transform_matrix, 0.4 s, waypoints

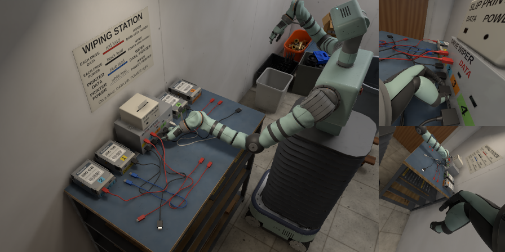R 417 -306 233, 16 -7 -98, 42 91 0, 19, tips 12 17 104, 12 61 105, 6 36 62. L 645 485 40, 86 8 -50, 17 -98 13, 6, tips 8 -27 103, 13 -54 105, 5 -38 53. Base. Camera -20 1256 1132, 38 -59 -71, -84 -54 0
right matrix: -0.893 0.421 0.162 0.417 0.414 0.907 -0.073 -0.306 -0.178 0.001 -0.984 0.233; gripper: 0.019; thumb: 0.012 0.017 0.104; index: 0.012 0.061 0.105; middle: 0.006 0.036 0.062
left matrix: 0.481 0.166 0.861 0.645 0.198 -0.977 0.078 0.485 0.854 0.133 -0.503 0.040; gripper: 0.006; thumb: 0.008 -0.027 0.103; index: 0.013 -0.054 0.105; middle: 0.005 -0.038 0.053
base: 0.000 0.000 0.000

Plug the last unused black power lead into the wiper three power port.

right matrix: -0.893 0.421 0.159 0.420 0.414 0.907 -0.075 -0.305 -0.176 -0.001 -0.984 0.232
left matrix: 0.502 0.053 0.863 0.643 0.062 -0.998 0.026 0.486 0.863 0.041 -0.504 0.036; gripper: 0.000; thumb: 0.018 -0.061 0.084; index: 0.021 -0.019 0.085
